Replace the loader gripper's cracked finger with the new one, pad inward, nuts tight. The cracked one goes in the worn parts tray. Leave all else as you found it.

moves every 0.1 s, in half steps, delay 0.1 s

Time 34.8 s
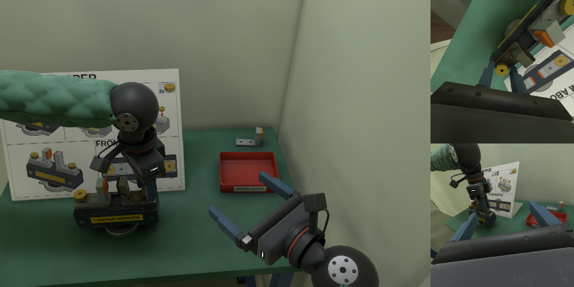C541 R512615350436507576576495564110e524635186 L466639370500600500451499587034e342569366

L498498498498614500500e511454523
L498498498498616500500
L498496498500614500500e513454521
L498496498500616500500
L498496500500614500500e515454519
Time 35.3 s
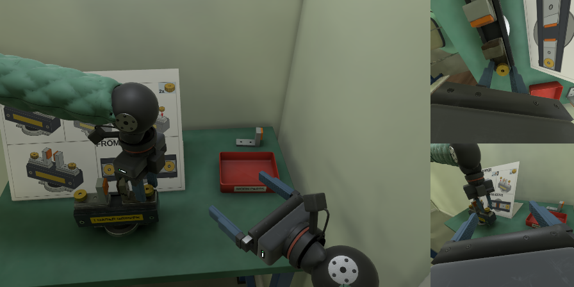C541 R512615350436507576576495564110e523635186 L466639369499600500552500586034e344557372

L498498498500612500500
L498496498500616500500
L496498498498614500500e515460515
L498496500498614500500
L498496498500616498500
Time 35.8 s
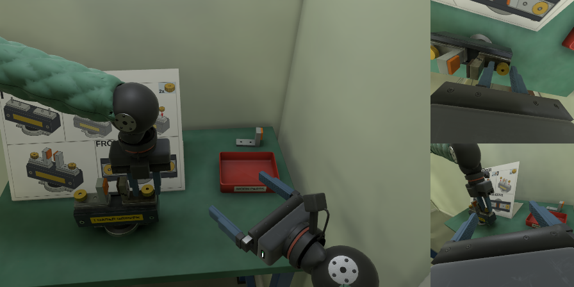C541 R512615350436507576576495564110e523635186 L466639370499600500599501488034e348543377

L498496498500614498500e517458513
L496498498500616500500
L498498498500606500500
L498498498500568500500
hold
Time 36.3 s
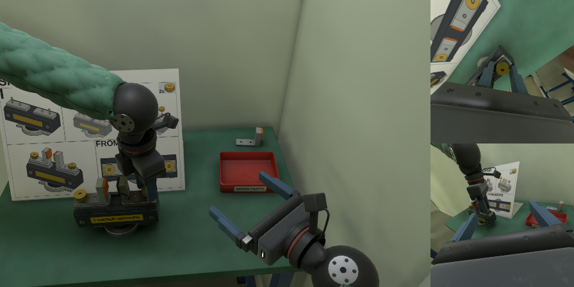C541 R512615350436507576576495564110e524636186 L466639370500600500554500416034e351534379

hold
hold
L496498498500500500466
hold
hold
hold
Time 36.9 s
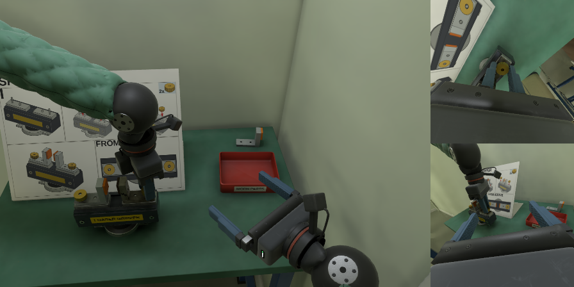C541 R512615350436507576576495564110e524636186 L466639369500600500550500413025e351533380

L498496500500474500500
L498496500500430500500
L498496500500398500500e489534491
L498496500500386500500
L498496500500384500500
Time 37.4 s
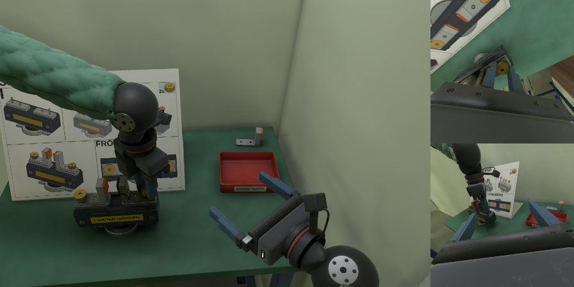C541 R512615350436507576576495564110e524636186 L466639369500600500581500442025e350538379

L496496500502384500500
L496496500502386500500e489540487
L496496500500382500500
L496496500500382500500
L494496500500384500500e491542483
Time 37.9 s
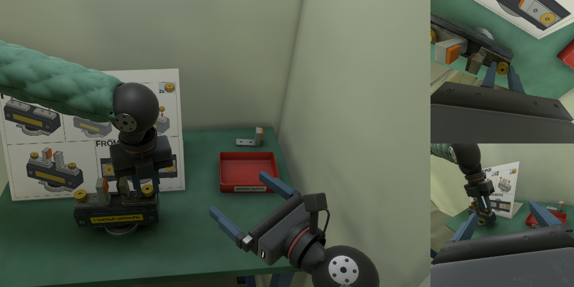C541 R512615350436507576576495564110e524635186 L467639369500600500591500541025e346549375

L494496500500386500500
L494496500500384500500
L494496500500384502500
L494496498500382502500e495548480
L494496498500384500500
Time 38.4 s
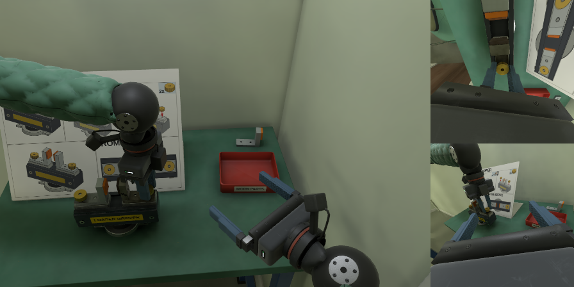C541 R512615350436507576576496564110e523635186 L467639370500600500500500600025e342563369

L494496498500386500500
L492496497500386502500e500548476
L494496496500384502500e500546476
L494496496500382500500
L494496496498382500500
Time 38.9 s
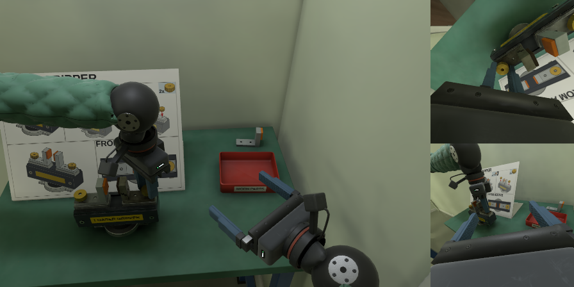C541 R512615350436507576576495564110e523635186 L467639370500600500420500560025e341573364

L494496496498384500500e504552470
L494496496498384500500
L496496496500386500500
L496496496500384500500e511558461
L496498496500386500500
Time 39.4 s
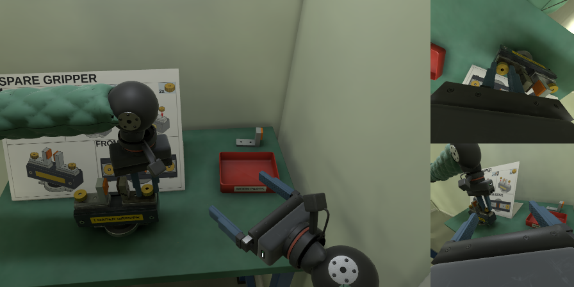C541 R512615350436507576576495564110e523635186 L466639370500600500413500450025e342590353

L498498496500386500500e515556459
L498498496500408502500
L498494498500452502500
L498492498
hold
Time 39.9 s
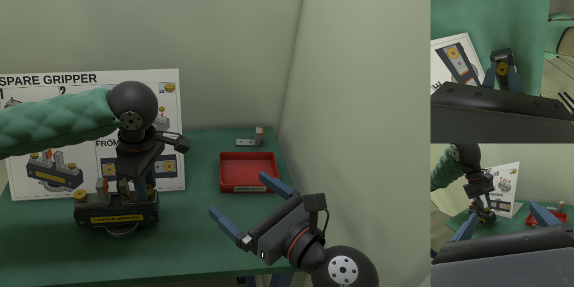C541 R512615350436507576576495564110e524635186 L466638370500600500468499405025e344599346

hold
hold
L498484498
L498472498500504498500
L500464498500516498500
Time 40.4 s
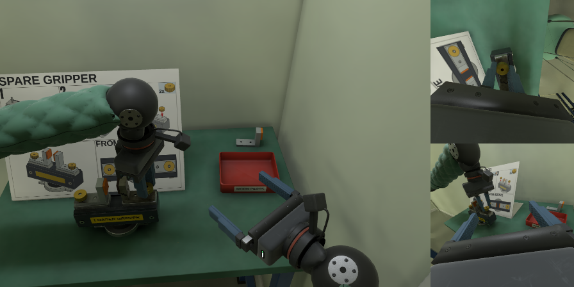C541 R512615350436507576576495564110e524635186 L466635370500600500467500406025e344598347

L502464500500532500500
L512468507500550500500e512460537
L523478514500564500500e519454543
L535490520500578500500e531452544
L541502523500584500500e537456541
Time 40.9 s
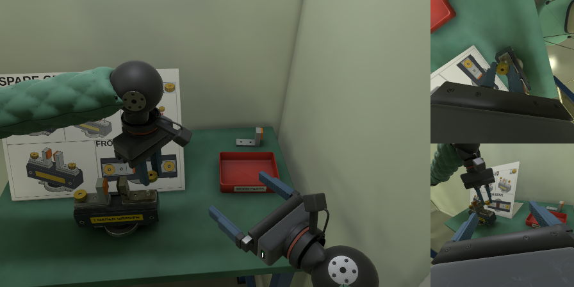C541 R512615350436507577576495564110e524635186 L470630372500600500432500427025e346591353

L541512523500584498500e536462534
L539520519500588498500e536464532
L529530516500588498500
L521540511500588498500
L512550507500584500500
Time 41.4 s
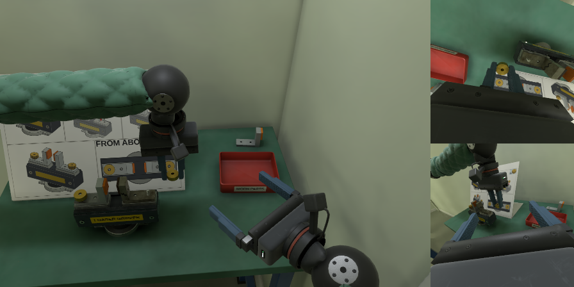C541 R512615350436507576576495564110e524635186 L481637378500600499400500504025e355580363

L506556504500582500500e517484511
L502562502500580500500e515486509
L500560500500572498500e514492507
L498558496500568498500
L496554498500566500500
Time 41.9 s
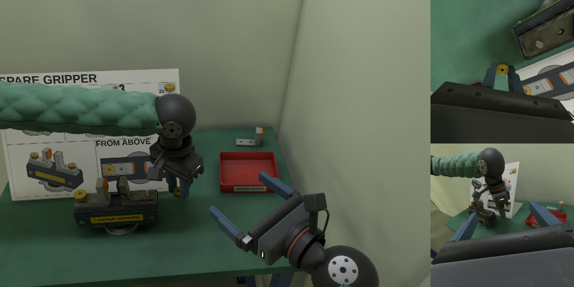C541 R512615350436507576576496564110e523635186 L482654378500600499426501567025e358577365

L498546498500558500500
L498536500500544500500
L498524498500532498500
L498514498500520500500
L498506498500510500500
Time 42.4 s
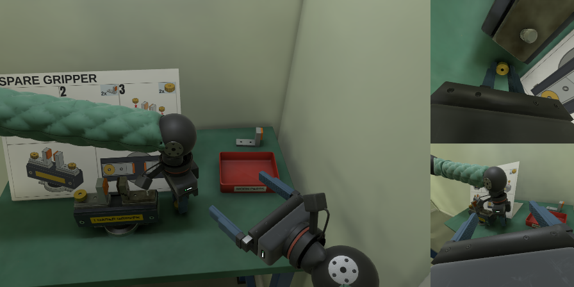C541 R512615350436507576576495564110e523635186 L482663378500600499455501589025e360578365

L498500498500502500517
hold
hold
hold
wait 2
L498480498502502500500
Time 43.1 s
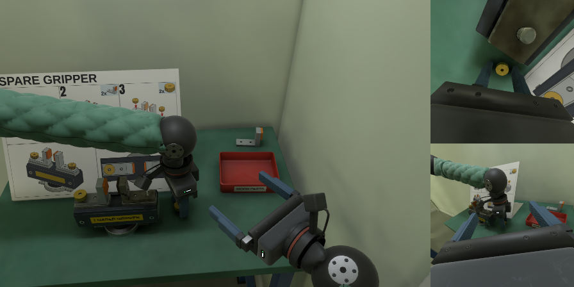C541 R512615350436507576576495564110e523635186 L482663378500600499456501590042e361578365

L498462498502508500500
L496438498504520500500e497462520
L492420497508536501497e492444528
L484396497512558503500e486422535
L472384492514574505500e477406539
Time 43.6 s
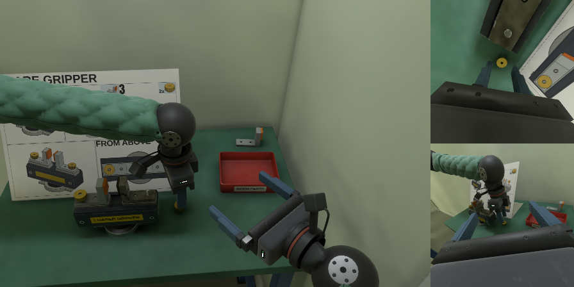C541 R512615350436507576576495564110e523635186 L481652378500600503469497595042e359570369

L461390489515582509500
L451402485515588513496
L441418480517590517500
L435430478517590519500
L433442476517588521500e461406513
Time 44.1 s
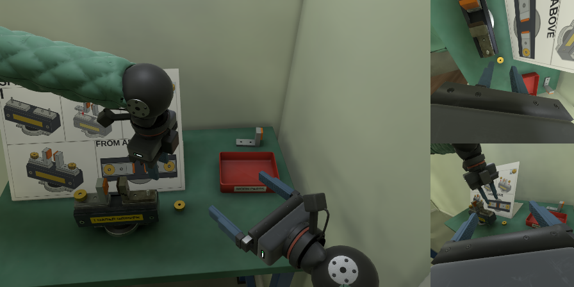C541 R512615350436507576576495564110e523635186 L471626375498598518542484589035e350546377

L435450476514584525497
L441464480514578525500
L451480483512570525500
L465500490511558523500
L480516495509544519500
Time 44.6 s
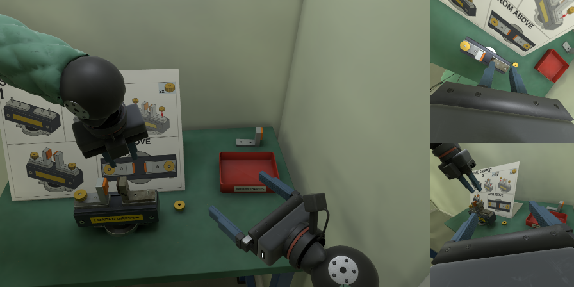C541 R512615350436507576576495564110e524635186 L455616370497594534595492529032e341523379

L490524497505530514500
L496520498503520510500
L498510498502510504500
hold
hold
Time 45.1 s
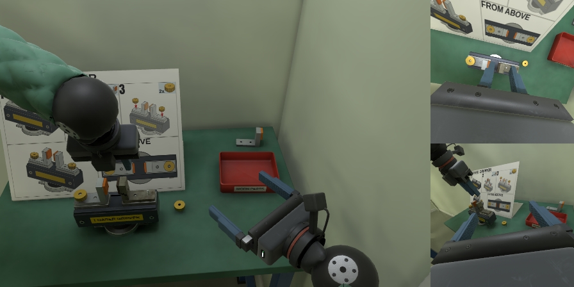C541 R512615350436507576576496564110e524635186 L454620370496592539600500509032e344522380

hold
hold
hold
L500510498
L500524498502500500500
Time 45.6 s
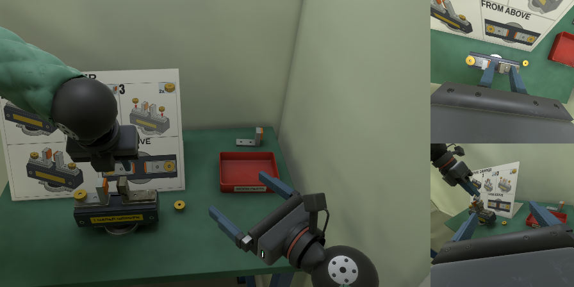C541 R512615350436507576576495564110e524635186 L454621370496592539600500508032e344522380

L500538496
L500546498502500498500
L498548498e512526499
L498540498e510524499
L498526498e506518498
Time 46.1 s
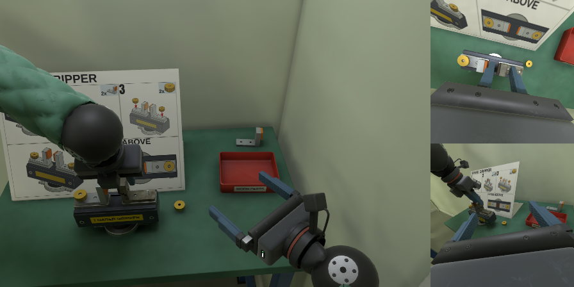C541 R512615350436507576576495564110e524635186 L454632370497592540600500509032e346528379

L498520498
hold
L496502498
hold
L498498498500500500468
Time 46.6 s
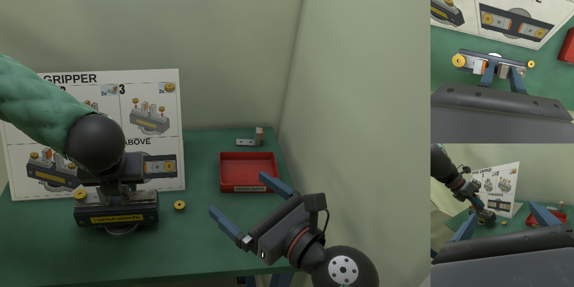C541 R512615350436507576576495564110e524635186 L454636370497592540600500509032e347531379

hold
hold
hold
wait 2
L498484498
L498468498
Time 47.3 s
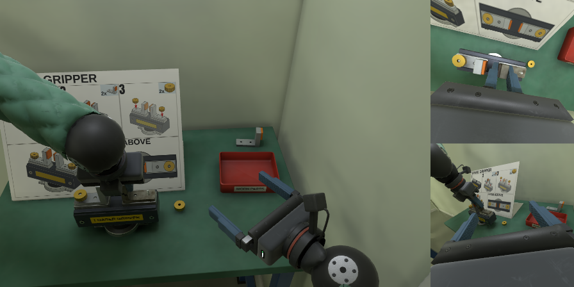C541 R512615350436507576576495564110e524635186 L454636370497592539600500509018e347531379

L498456498
L502450500500502500500
L521444511500510500500
L544444527498518500500
L573470545498524500500
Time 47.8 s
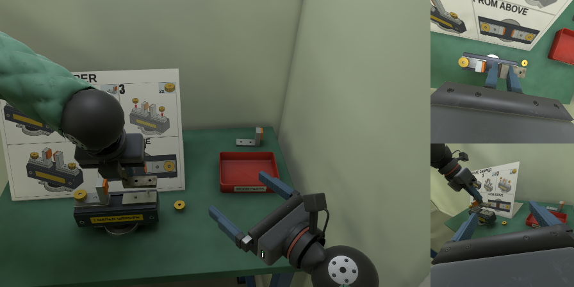C541 R512615350436507577576495564110e524635186 L459623372499592539600500502018e348522381

L598496559498526500500
L608518563498526500500
L610526567500526500500e590512508
L610532567502528498500e592518504
L606530565502526498500e590524500
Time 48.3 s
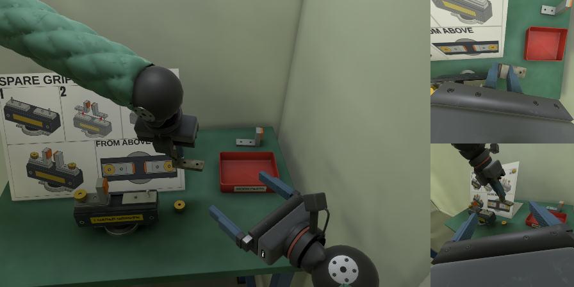C541 R512615351436507576576496564110e524635186 L484626388506593537598501481018e364522383

L606532565500526498500e590528496
L604530565502526496500e589528494
L596532559502524496500
L581534550502522498500
L562536536502518498500
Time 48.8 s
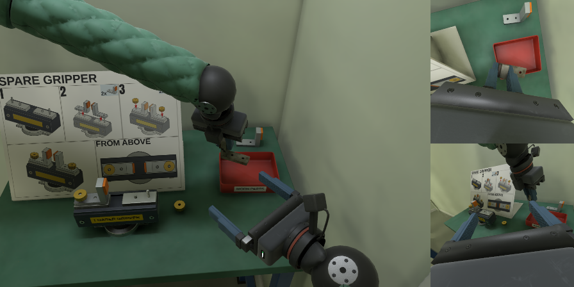C541 R512615350436507576576495564110e523635186 L511635404515592535591500459018e387527382

L540538525502514498500
L517534511502510498500
L504524502502506498500
L496512498
L496504496
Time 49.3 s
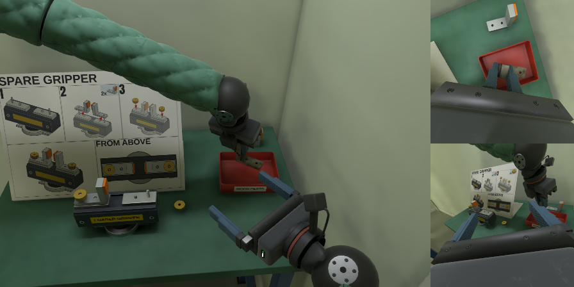C541 R512615350436507576576495564110e523635186 L519644409520592534587500450018e396534380

hold
hold
hold
hold
L498510500
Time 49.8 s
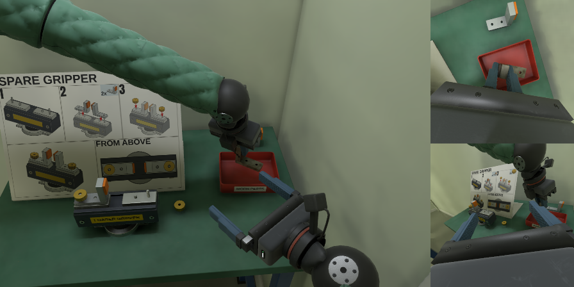C541 R512615350436507576576495564110e523635186 L519645409520592534587500450018e396535380

L498526500
L498540498
L498540500
L500534498
L500524498
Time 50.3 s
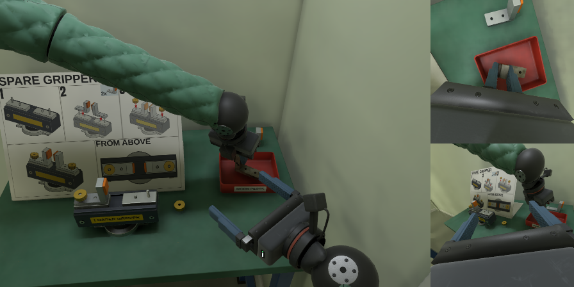C541 R512615350436507576576495564110e523635186 L519653410519592534587500450018e398541378

L500510498
L498502498500500500518
L496498498
hold
hold
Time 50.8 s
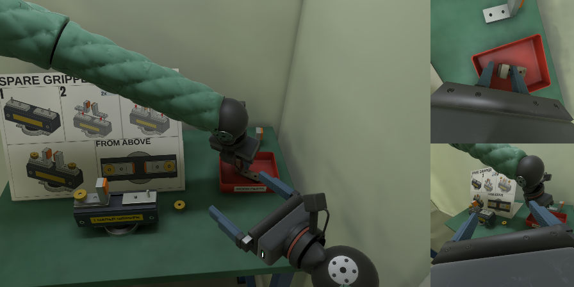C541 R512615350436507576576495564110e523635186 L519656410520592534587500450036e399543377

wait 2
L498482498e510490501
L498464498500498500503
L498448498496488496500
L498442498489474491506
L503444508481454485500
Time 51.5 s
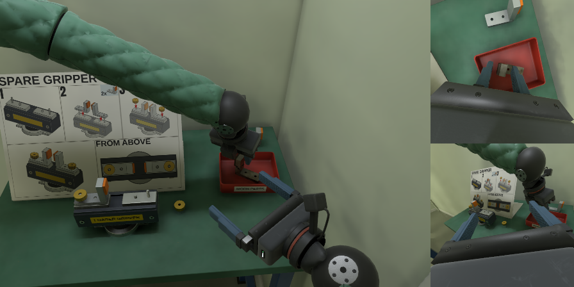C541 R512615350436507576576495564110e523635186 L519650409519592534588499453039e398539378

L507452518475438480504
L514466531471428480500e511530491
L519476541469424480504e525534488
L525488544471424482500e537540482
L523494548471422484503e547540481
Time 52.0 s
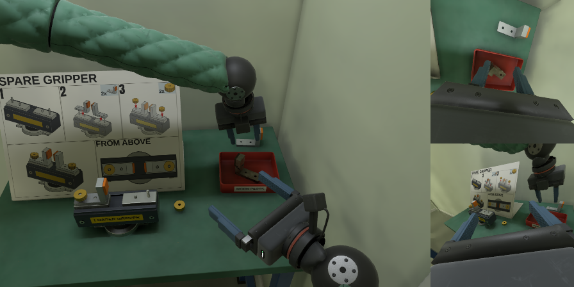C541 R512615350436507576576495564110e523635186 L523640417519596522596478517050e398544377

L525492550471422486500
L523492550473422488504
L523494550472422492500
L521498546472426494500e586520468
L519500539474430494500
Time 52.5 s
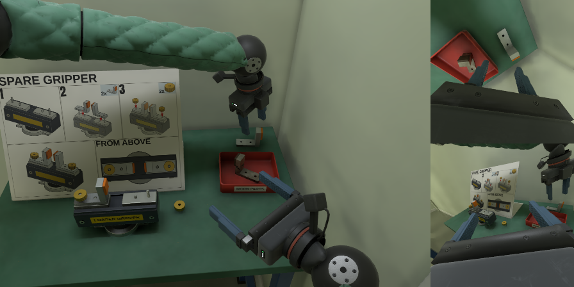C541 R512615350436507576576495564110e523635186 L530639431517598508557483581057e413551372

L516502531480440497503
L509508521484450499500
L503512510488460501500
L500512504492472499500
L498510498494482500500
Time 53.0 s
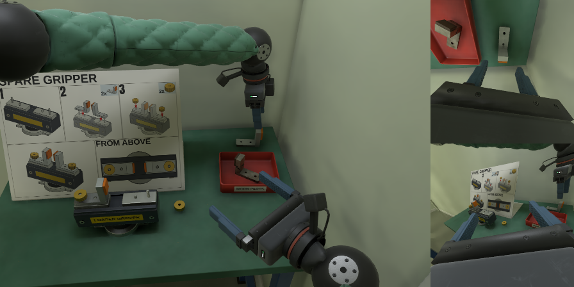C541 R512615350436507576576495564110e523635186 L534642438517599500516497599060e423554367

hold
L496500496
hold
hold
hold
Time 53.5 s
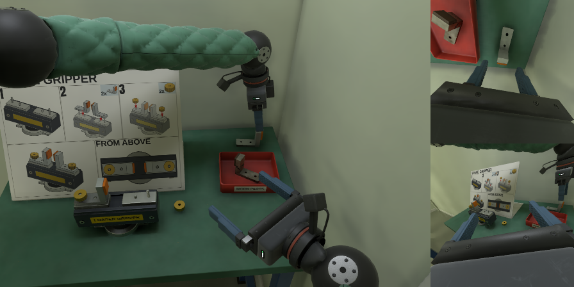C541 R512615350436507576576495564110e523635186 L534644438517599498508500600060e426555365

L498510496500498500497
L500528496500496500496
L500544496502494500500
L498548496
L496540496
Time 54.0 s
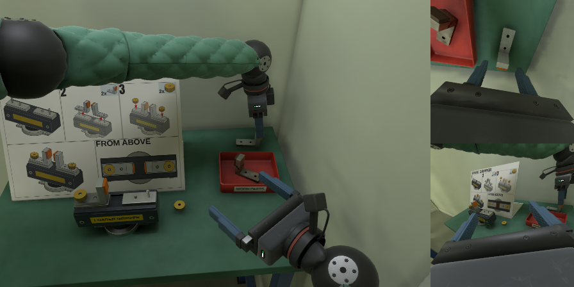C541 R512615350436507576576495564110e523635186 L535651438517599499505500600060e430558362

L496524496
L494508496
hold
hold
L494494496500500500460
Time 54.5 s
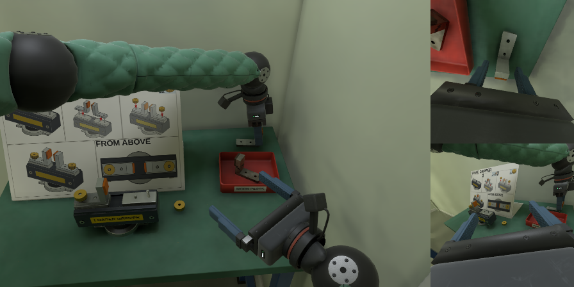C541 R512615350436507576576495564110e523635186 L535657438517599500505500600056e434561359

L494494496500500500460
L496494494500500500465
hold
hold
hold
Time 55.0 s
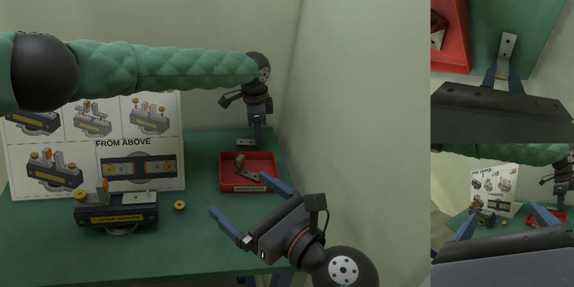C541 R512615350436507576576495564110e523635186 L535657438517599499505500600025e435561358

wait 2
L494478496
L494458494502504500500
L490430493504516500500e482468525
L485414489504530502500e472456532
L469394478506550504500e447446545
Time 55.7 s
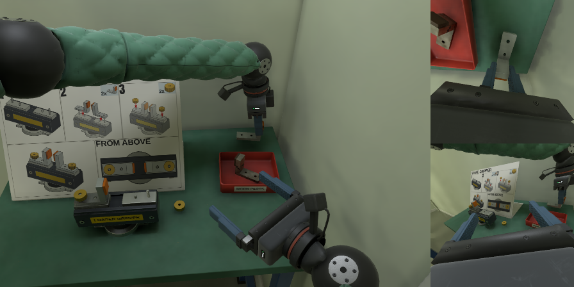C541 R512615350436507576576496564110e523635186 L534648437516599500512498599025e428558363

L455392461508566507500
L434400445509580509500
L420426431507586509500
L409450422505588510500e404466530
L403466415503588510500e410468524
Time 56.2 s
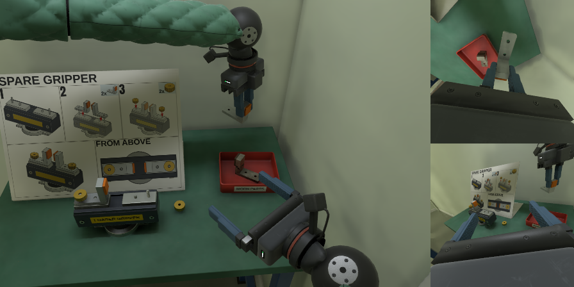C541 R512615350436507576576495564110e523635186 L519625424510600500571493571025e401544377

L400476413501590510500e411470518
L398480411501590510500
L396480409499592510500
L398480409497592512500
L398480411497590512500e428466503
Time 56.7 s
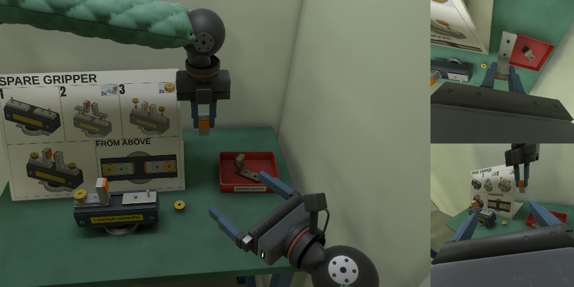C541 R512615350436507576576495564110e524636186 L493620402500600499600500498025e374535381

L398480413495590510500e430462501
L398480413493590510500
L398482413491590509500
L405490417489586511500
L415498428489580509500e456480493
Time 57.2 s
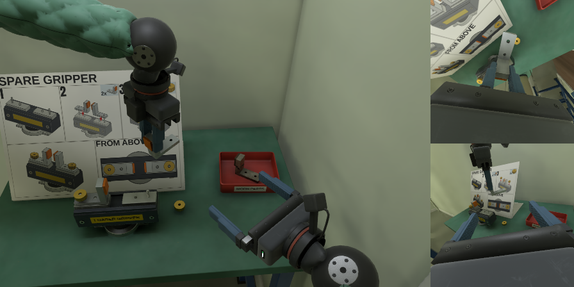C541 R512615350436507576576495564110e524636186 L465616377490599499561505421025e350525381

L432512441489572509500e468484496
L451524459491560507500
L472536476492546505500
L487540489494534504500
L494536496496522502500
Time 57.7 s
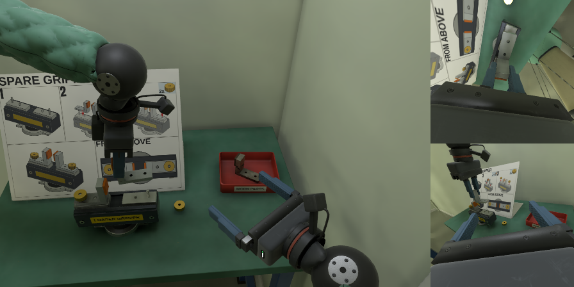C541 R512615350436507576576495564110e524635186 L454622368483599498517501402025e346523380

L496524498498514502500
L496512498
L498502496500502500500
hold
L498496498
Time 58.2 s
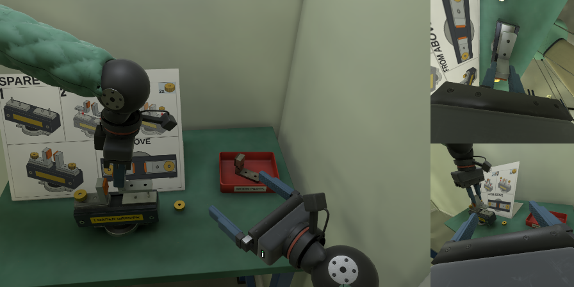C541 R512615350436507576576495564110e524635186 L454627367482598498509500400025e348526380

hold
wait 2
L498506502
L500514504502500498500
L498516502
L498512500
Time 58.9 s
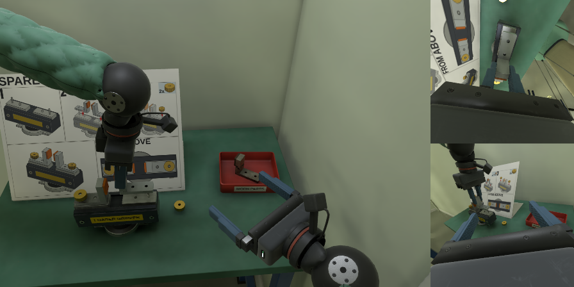C541 R512615350436507576576495564110e524635186 L454629368482598499509500400025e348527380

L498512498
L498510498
hold
hold
hold
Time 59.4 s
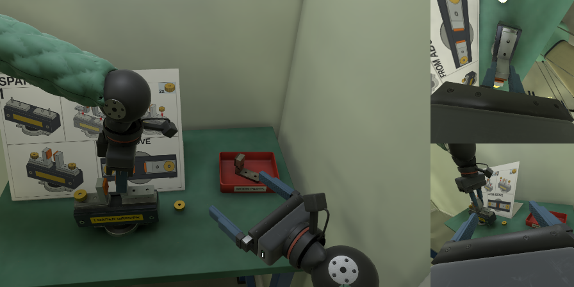C541 R512615350436507576576495564110e524635186 L454632368483599499509500400025e348529380

L498504498
L498510498
L498512498
L498510498
L498510498
L496510498
